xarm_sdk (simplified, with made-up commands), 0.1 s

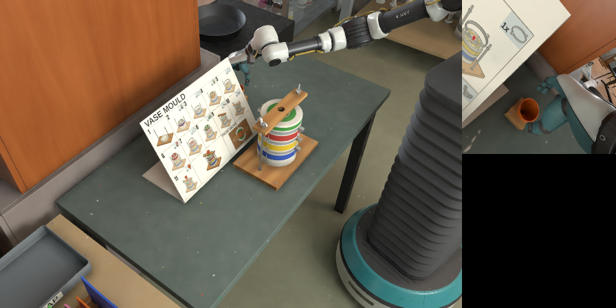R 426 -697 117, 0 -1 -100, 51 -86 0, 75, tips 15 2 124, 24 91 126, 6 92 125, -10 40 66, -22 39 60. Base. Camera 1290 367 1148, -43 -54 -72, -79 62 0
arm.set_servo_cartesian([425.6, -697.1, 117.0, 179.9, 0.4, 30.7])
arm.set_gripper_position(660)
arm.move_thumb(14.8, 2.0, 124.2)
arm.move_index(23.6, 91.3, 125.6)
arm.move_middle(6.5, 91.7, 125.0)
arm.move_ring(-9.9, 40.5, 65.8)
arm.move_little(-21.7, 38.7, 59.8)
base.move(0.0, 0.0, 0.0)

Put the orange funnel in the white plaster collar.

arm.set_servo_cartesian([420.9, -694.9, 88.7, 179.9, 0.3, 30.0])
arm.set_gripper_position(658)
arm.move_thumb(14.8, 2.1, 124.7)
arm.move_index(23.6, 91.5, 125.6)
arm.move_middle(6.4, 91.9, 125.9)
arm.move_ring(-10.0, 40.6, 65.0)
arm.move_little(-21.5, 38.7, 59.8)
base.move(0.0, -0.1, 0.0)
